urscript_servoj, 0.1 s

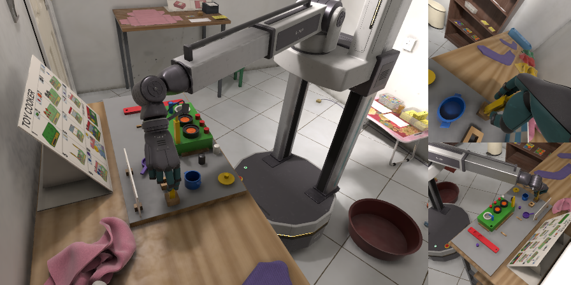R joints -9 85 301 35 -72 -74, 836 228 931, 1 0 -100, 26 97 0, 25, tips 15 27 122, 24 69 123, 7 67 123, -8 31 78, -18 32 70. Torso joints 695. Base. Camera 1079 712 1473, -49 -62 -61, -81 59 4
servoj([-0.1488, 1.4890, 0.301, 0.6181, -1.2527, -1.2886])
rq_move(186)
set_thumb([0.015, 0.027, 0.122])
set_index([0.024, 0.069, 0.123])
set_middle([0.007, 0.067, 0.123])
set_ring([-0.008, 0.031, 0.078])
set_little([-0.018, 0.032, 0.070])
set_torso([0.695])
set_base([0.000, 0.000, 0.0000])

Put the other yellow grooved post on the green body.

servoj([-0.1484, 1.4863, 0.301, 0.6181, -1.2498, -1.2911])
rq_move(204)
set_thumb([0.015, 0.032, 0.122])
set_index([0.024, 0.066, 0.123])
set_middle([0.007, 0.062, 0.123])
